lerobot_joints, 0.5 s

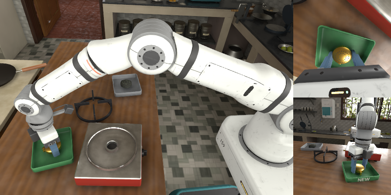R joints 10 65 62 -1 54 138, 748 -122 22, 0 -1 -100, -53 85 -1, 55. Torso joints 566. Base. Camera 503 336 642, -12 -74 -66, -99 12 5
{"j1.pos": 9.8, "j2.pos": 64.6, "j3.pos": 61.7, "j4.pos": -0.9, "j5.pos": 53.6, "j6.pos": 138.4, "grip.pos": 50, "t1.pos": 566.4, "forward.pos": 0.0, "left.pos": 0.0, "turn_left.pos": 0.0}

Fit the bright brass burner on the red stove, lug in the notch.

{"j1.pos": 9.9, "j2.pos": 57.3, "j3.pos": 66.0, "j4.pos": -0.7, "j5.pos": 56.6, "j6.pos": 117.5, "grip.pos": 41, "t1.pos": 566.5, "forward.pos": 0.1, "left.pos": 0.0, "turn_left.pos": 0.0}
